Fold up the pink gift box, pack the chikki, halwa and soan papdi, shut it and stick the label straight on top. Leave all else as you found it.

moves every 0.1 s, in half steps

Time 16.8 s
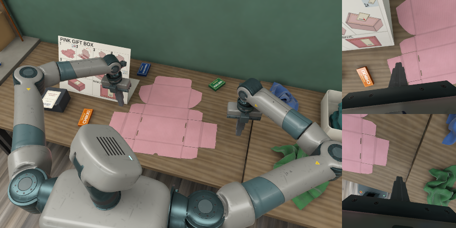C552 R562758426500600499599500487000e613694355 L428776485500600500597500474000e363683434

R435562615 L504542547
R435562615 L506542543
R435564615 L505544537
R435564615502498498500 L505544531
R437564615 L504544524
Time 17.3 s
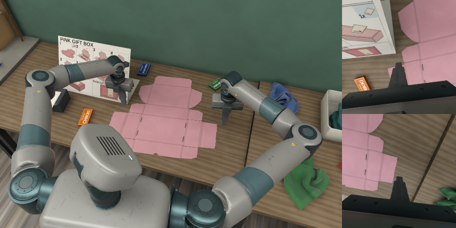C552 R550770449500600499599500489000e600701377 L429785493500600500597500474000e370690436

R437564615 L504544518e537532509
R437562615504498500500 L503542512
R438564611 L503542506
R445570599504496500500 L504538502
R452576582 L502534498
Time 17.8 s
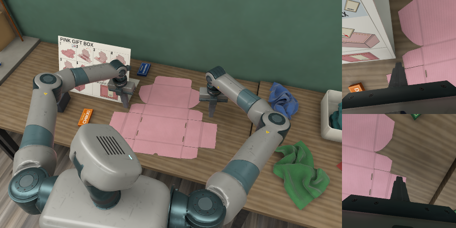C552 R539783470500600499600500491000e581707394 L430794495500600500597500474000e375695437

R465580557 L500526498
R475580534 L500518498
R486568517 L500514498
R493550505 L500512498
hold
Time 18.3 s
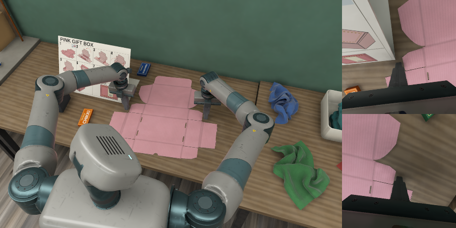C552 R535797477500600500600500491000e571715400 L431797495500600500597500474000e376698437

R500512500
R500506500500500500500
hold
hold
hold
R496504502 L504502498
